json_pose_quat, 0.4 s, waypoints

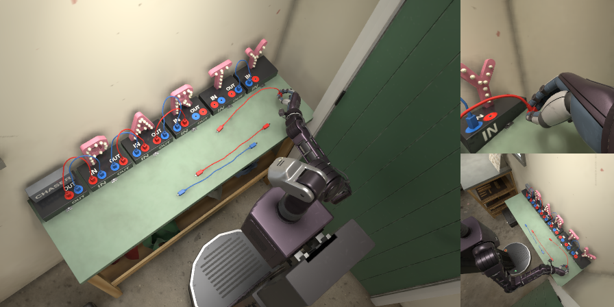R 461 -458 936, 85 -3 -53, 17 -93 32, 7, tips 12 27 105, 19 46 105, 5 48 106, -9 36 47, -18 35 42. Base. Camera -18 378 2285, 26 -34 -90, -62 -78 11
{"arm": {"position": [0.461, -0.458, 0.936], "rotation": [0.102, 0.860, 0.156, 0.475], "gripper": 0.007, "thumb": [0.012, 0.027, 0.105], "index": [0.019, 0.046, 0.105], "middle": [0.005, 0.048, 0.106], "ring": [-0.009, 0.036, 0.047], "little": [-0.018, 0.035, 0.042]}, "base": [0.000, 0.000, 0.000]}

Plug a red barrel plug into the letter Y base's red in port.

{"arm": {"gripper": 0.000, "thumb": [0.014, 0.043, 0.100], "index": [0.018, 0.038, 0.103], "middle": [0.005, 0.040, 0.102], "ring": [-0.009, 0.035, 0.047], "little": [-0.018, 0.034, 0.043]}, "base": [0.000, -0.012, 0.000]}
